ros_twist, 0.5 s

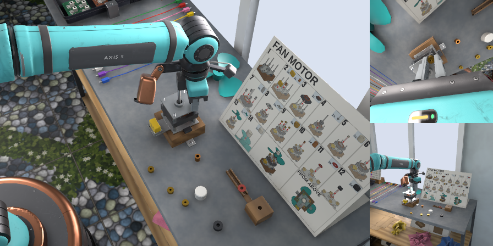R 712 99 128, 0 0 -100, -7 -100 0, 16. Camera 542 -517 926, 13 57 -81, 97 -23 0

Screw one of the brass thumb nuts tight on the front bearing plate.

twist: {linear: {x: 0.000, y: 0.001, z: 0.001}, angular: {x: 0.00, y: 0.00, z: -2.06}}
gripper: {position: 0.000}
